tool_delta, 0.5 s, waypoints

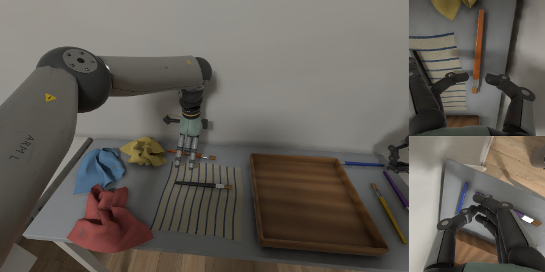R 612 486 421, -3 98 19, 33 19 -92, 0, tips 0 -7 143, 23 2 146, 0 7 147, -23 2 146. L -44 512 523, -1 100 -3, 22 3 97, 27, tips 0 24 129, 23 -103 129, 0 -21 131, -23 -101 130. Base. Camera 551, 0 66 76, 100 0 0

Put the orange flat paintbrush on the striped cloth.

R481551483479488434500t500501500i500500501m500498500r500500501 L500500500500500500501t500500499i500500500m500499500r500498499 B500500500
